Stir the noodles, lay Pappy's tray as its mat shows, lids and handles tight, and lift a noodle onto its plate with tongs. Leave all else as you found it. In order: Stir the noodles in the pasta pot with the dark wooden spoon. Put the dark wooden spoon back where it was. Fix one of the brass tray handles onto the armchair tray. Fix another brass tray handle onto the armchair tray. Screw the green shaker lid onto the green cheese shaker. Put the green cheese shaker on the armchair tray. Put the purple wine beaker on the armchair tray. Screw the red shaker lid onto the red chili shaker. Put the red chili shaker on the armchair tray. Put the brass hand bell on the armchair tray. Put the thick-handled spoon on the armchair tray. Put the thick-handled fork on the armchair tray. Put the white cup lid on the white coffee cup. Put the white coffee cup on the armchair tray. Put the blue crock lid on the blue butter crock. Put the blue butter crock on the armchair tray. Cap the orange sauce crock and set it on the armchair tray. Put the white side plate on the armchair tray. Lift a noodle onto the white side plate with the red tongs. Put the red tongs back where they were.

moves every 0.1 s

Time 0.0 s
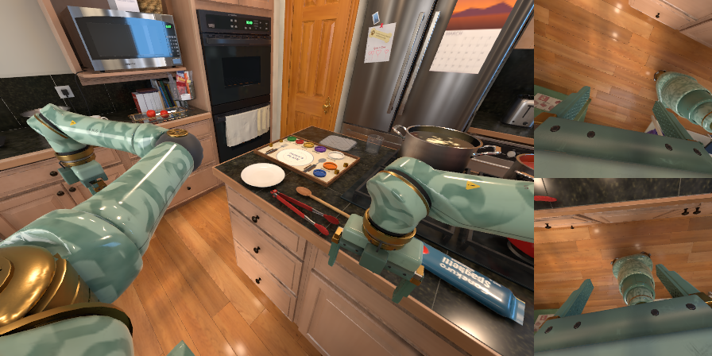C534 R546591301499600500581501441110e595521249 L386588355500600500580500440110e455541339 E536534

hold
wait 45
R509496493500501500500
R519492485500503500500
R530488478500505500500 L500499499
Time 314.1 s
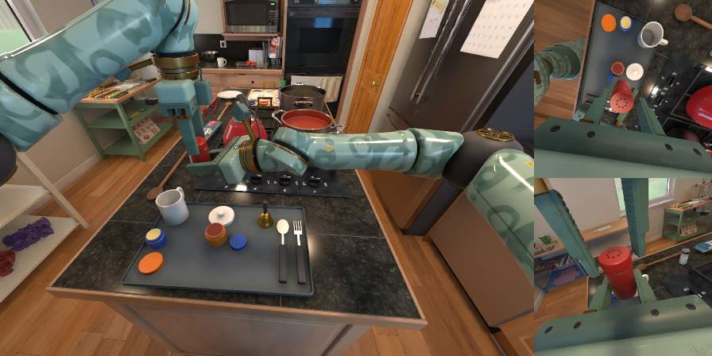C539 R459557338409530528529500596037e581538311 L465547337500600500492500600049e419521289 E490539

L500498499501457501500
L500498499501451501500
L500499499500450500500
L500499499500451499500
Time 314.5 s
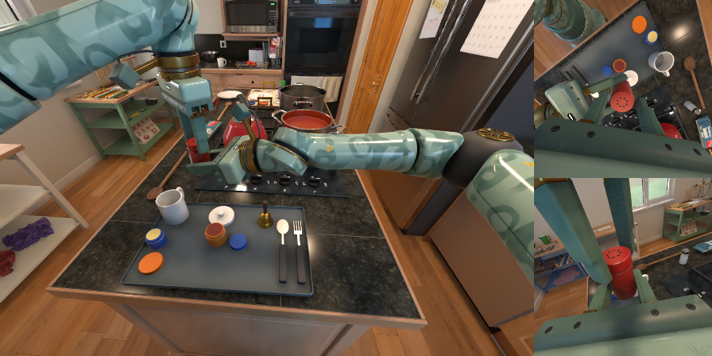C539 R459557338409530528529500596037e581538312 L465547337500600500429500570049e418515287 E490539

L500499500500451500500
L500499499500451500500
L500499499501450500500
L500499499501450500500
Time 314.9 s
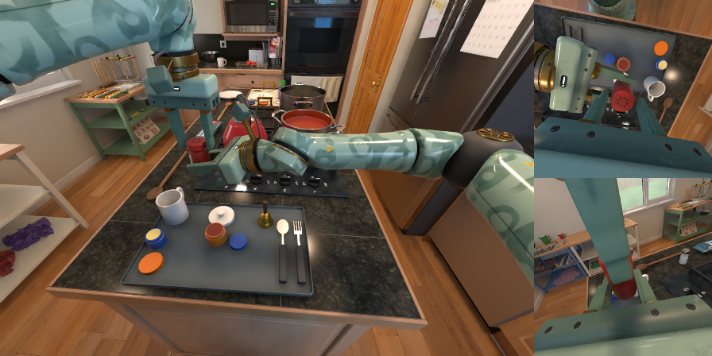C539 R459557338409530528529500596037e581538311 L465547337500600500401500515049e417508284 E490539

L500499499500460500500
L500499499500479500500
L500499500500494500500
hold
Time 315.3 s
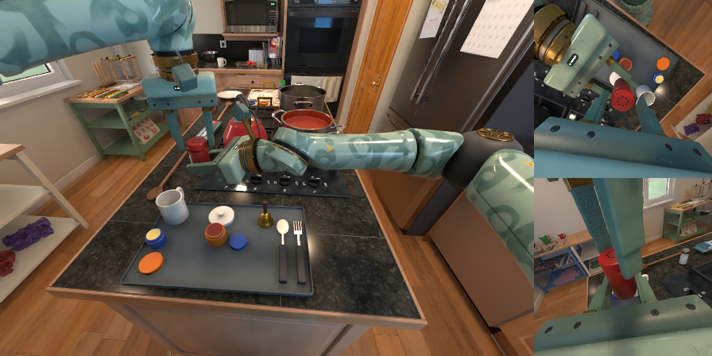C539 R459557338409530528529500596037e581538311 L465546337500600500402500478049e417505283 E490539

L500500499500501500460
L501500499500500500460
L500499499500500500461
hold
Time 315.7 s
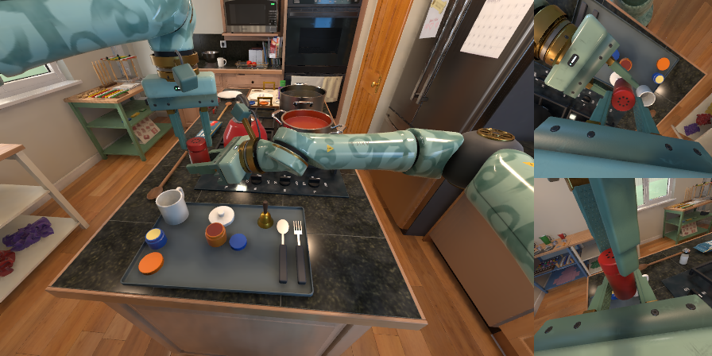C539 R459557338409530528529500596037e581538311 L465546337500600500402500478038e418505283 E490539

hold
hold
hold
L500501499
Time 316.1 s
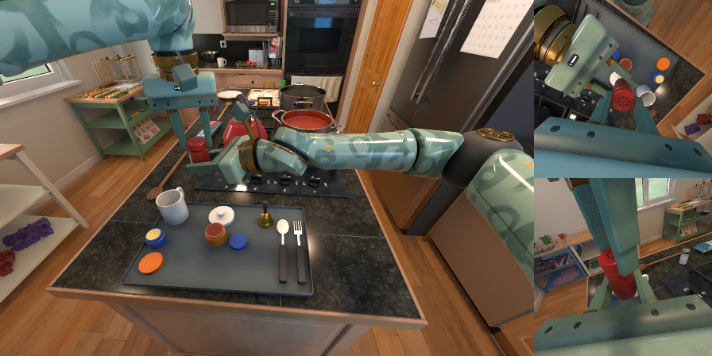C539 R459557338409530528529500596037e581538311 L465546337500600500402500478038e417505283 E490539

L500502499500503500500
L500502499500519500500
L500501499500536501500
L499501499500546501500e499513505
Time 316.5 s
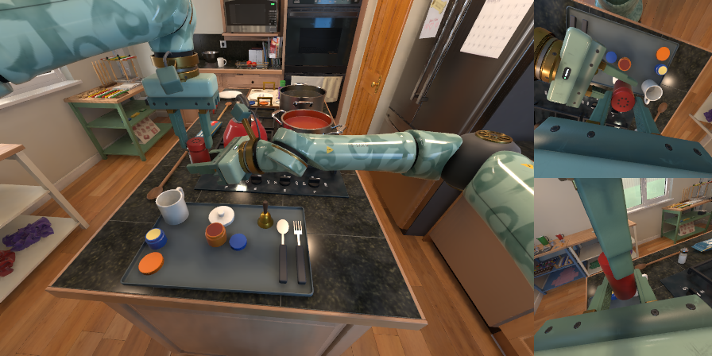C539 R460557338409530530531500595037e581539312 L465547337501600500400501502038e417508284 E490539

L500501499500548500500
L500501499500549500500
L499501499500547501500
L499501500500530501500
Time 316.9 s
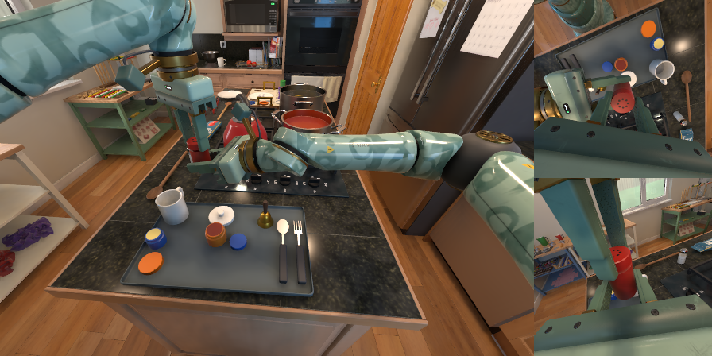C539 R460556338409530530532500595038e581539311 L465546337501600500425500566037e417513286 E490539

L500501500500514501500
hold
hold
R499499497500497500526
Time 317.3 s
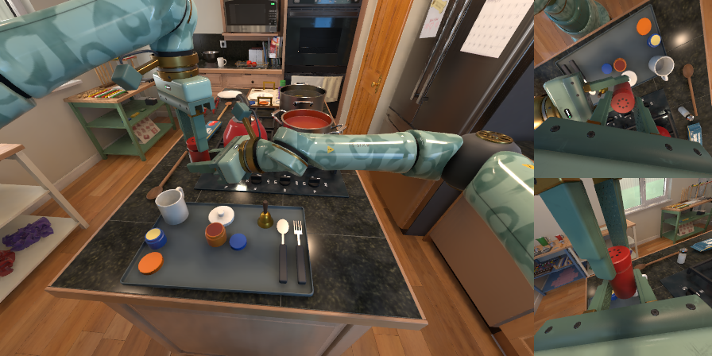C539 R460556338409529530531500595042e581539311 L465546337500600500428500569037e417514287 E490539

hold
hold
hold
hold
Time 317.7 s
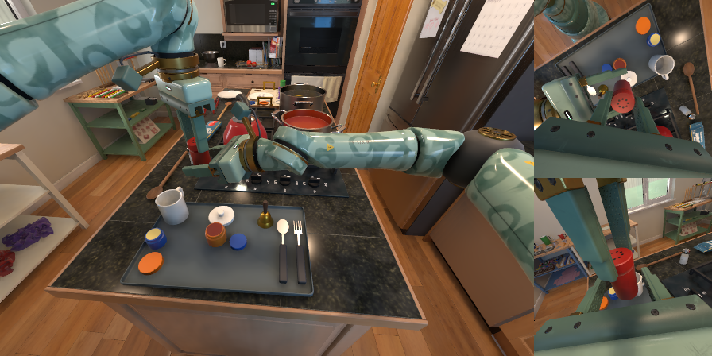C539 R459556338409530528529500596063e581538311 L465547337500600500429500571037e417514287 E490539

hold
L500499499
hold
R501501499
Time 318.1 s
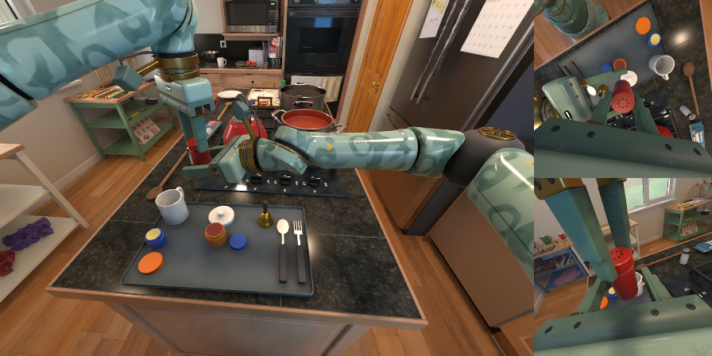C539 R459556338409530528529500596063e581538311 L465547337500600500429500571037e417514287 E490539

hold
hold
hold
hold
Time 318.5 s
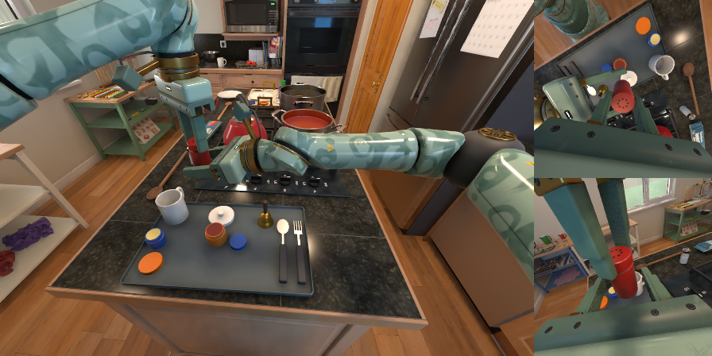C539 R460557338409530528529500596063e582538311 L465547337500600500429500571037e417514287 E490539

R511495496 L500499499500478500500
R524491492 L500499499500457500500
R538487488 L501498499500447500500
R542488487499501499469 L501499499500447500500
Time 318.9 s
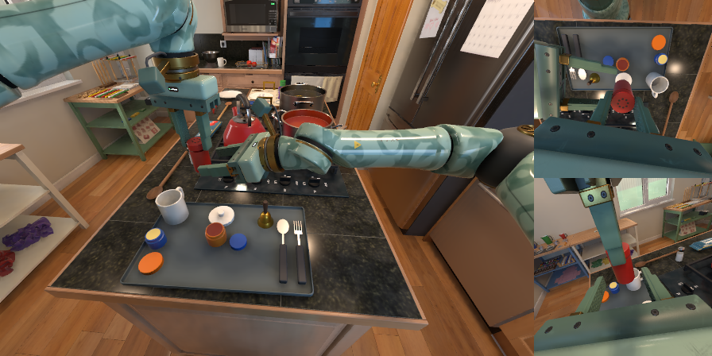C539 R471553334409530528529500596058e590535308 L465547337500600500402500519037e417510285 E490539

R532498494495504495500 L500499499500446500500
R516511502491508491500 L499499499500447500500e503480492
R508518507489510488500 L499499500500446500500
R508519508489510488500 L499498500500447500500
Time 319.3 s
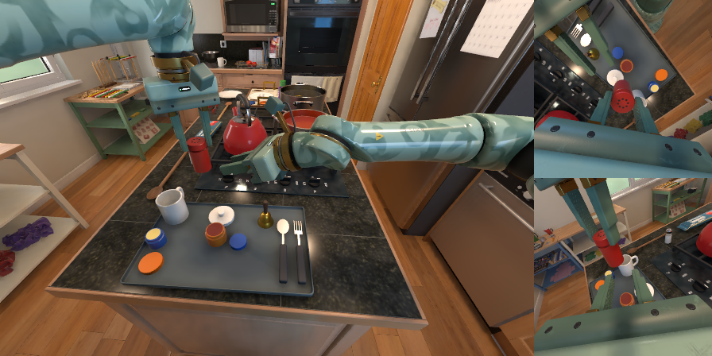C539 R478558335417545533540507591032e596529305 L465547337501600500417500445037e418502282 E490539

R509518507489510488500 L501498499500447501500e504490495
R509518506489510488500 L501498499500446501500e502494496
R509518507489510488500 L500499499500446500500e500498499
R509518507489510489500 L499500500500447500500e499500499
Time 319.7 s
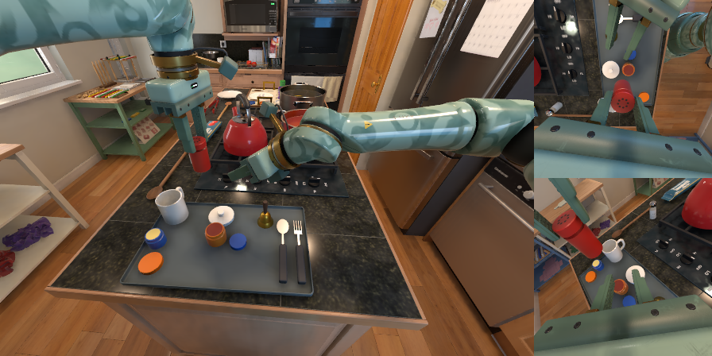C539 R482565339431563535555513583032e592524306 L465547337500600500479500402037e419499281 E490539

R509518506489510489500 L500500499500447500500e500500500
R510518506489510488500 L500499499500446500500e500499500
R510517506489510488500 L500499499500446500500e500499500
R509517505489511488500 L500499499500446500500e500500500
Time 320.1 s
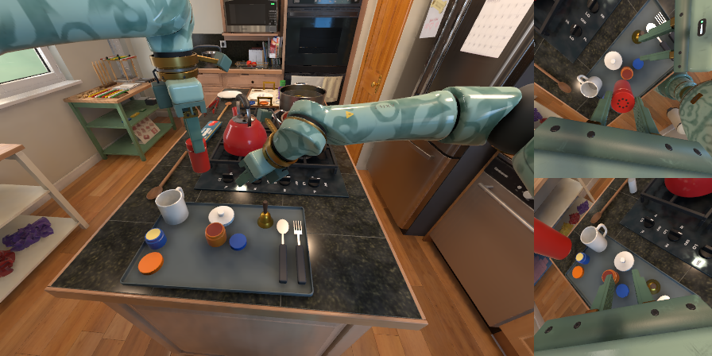C539 R486573341448579533568516571032e586520308 L465547337500600500554500416037e419499280 E490539

R509517505489511488500 L500500499500447500500e501500501
R510517505489510488500 L499499498500450500500e499497498
R510517505489510489500 L491502492500465500500
R510516504489510489500 L480504485500481500500
